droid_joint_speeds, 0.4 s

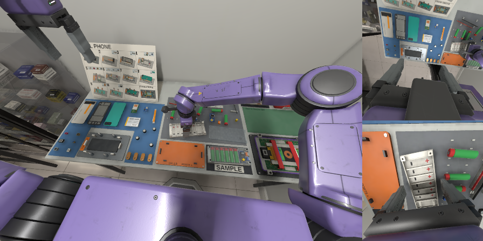R joints 112 10 62 101 87 76 -42, 419 27 845, 0 0 -100, 98 20 0, 90. L joints 170 55 41 94 6 -143 84, 407 347 1198, 0 0 -100, 0 -100 0, 94. Torso joints 681. Base. Head 7 58. Camera 119 9 1383, 53 7 -85, 12 -99 0

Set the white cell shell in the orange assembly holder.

[-0.09, -0.03, -0.05, -0.03, -0.06, -0.08, 0.05, 0.04, 0.00, 0.00, 0.00, 0.00, 0.00, 0.00, 0.00, 0.00, 0.000, 0.000, 0.000, 0.000, 0.00, 0.00]
